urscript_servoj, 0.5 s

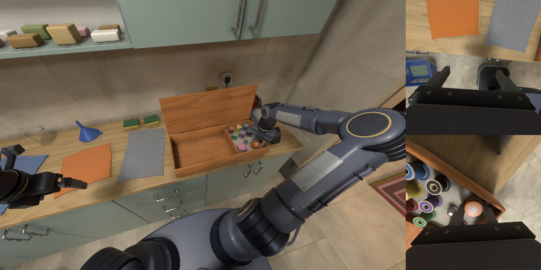R joints 63 25 45 99 -42 62 51, 400 -434 70, 0 0 -100, -79 -61 0, 42. L joints -29 -23 -33 115 -32 70 1, 314 362 221, 26 0 -97, 0 -100 0, 110. Torso joints 505. Base. Head -16 49. Camera 46 -22 657, 63 -19 -75, -28 -96 0
servoj([1.1038, 0.4346, 0.7919, 1.7284, -0.7279, 1.0793, 0.8835]) # right
rq_move(158) # right
servoj([-0.5032, -0.3953, -0.5785, 2.0070, -0.5670, 1.2139, 0.0210]) # left
rq_move(0) # left
set_torso([0.505])
set_base([0.000, 0.000, 0.0000])
set_head([-0.2865, 0.8476])

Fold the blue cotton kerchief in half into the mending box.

servoj([1.1037, 0.4300, 0.7943, 1.7221, -0.7197, 1.0907, 0.8768]) # right
rq_move(124) # right
servoj([-0.5061, -0.3952, -0.5841, 2.0055, -0.5659, 1.2138, 0.0092]) # left
